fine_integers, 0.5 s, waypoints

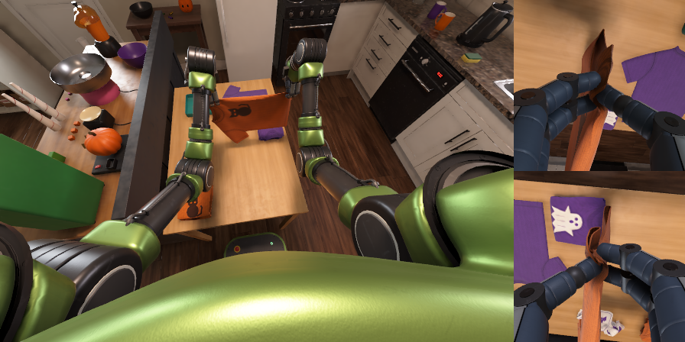R 721 -248 351, 7 0 -100, -98 -18 -7, 0, tips 0 -6 142, 12 6 144, -12 7 144. L 721 86 352, 7 0 -100, 99 14 7, 0, tips 0 6 142, 12 -7 144, -12 -8 145. Base. Camera 98 -10 892, 43 -6 -90, -15 -99 0
72101,-24835,35133,-23775,19839,-805,0,0,-558,14153,1152,638,14369,-1152,721,14419,72109,8621,35156,20259,23314,657,0,0,570,14181,1152,-727,14436,-1151,-776,14456,0,0,0

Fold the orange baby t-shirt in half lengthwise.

67009,-25092,31133,-23814,19878,-653,0,0,1380,12980,1151,-884,13597,-1152,-984,13542,67017,8364,31156,20324,23395,594,0,0,-1407,12967,1152,1057,13540,-1151,1005,13560,9,-11,-2
